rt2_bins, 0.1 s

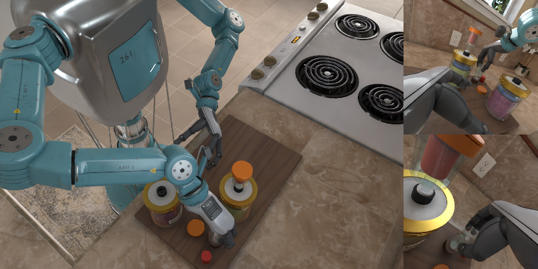R 579 -307 99, 0 0 -100, 97 -26 0, 29, tips 16 26 124, 21 70 125, 4 71 125. L 415 -150 95, -17 -89 -42, -98 19 0, 96, tips 15 12 123, 21 -101 126, 4 -106 125. Base. Camera 674 -535 810, -30 51 -80, 86 51 -1

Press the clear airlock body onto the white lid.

0 128 128 132 128 128 128 217 128 128 128 128 127 127 128 126 128 128 128 128 128 128 128 0 128 128 128 128 128 128 128 128 128 128 128 128
